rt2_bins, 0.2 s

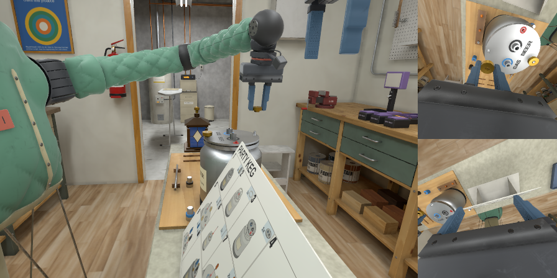R 766 -122 1224, 0 0 -100, 0 -100 0, 110. L 727 203 1093, -2 14 -99, -100 -10 1, 28. Base. Camera 598 -499 1189, -2 96 -27, 100 2 1

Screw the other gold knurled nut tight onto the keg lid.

0 128 128 128 128 128 128 0 127 128 121 128 128 131 212 128 128 128
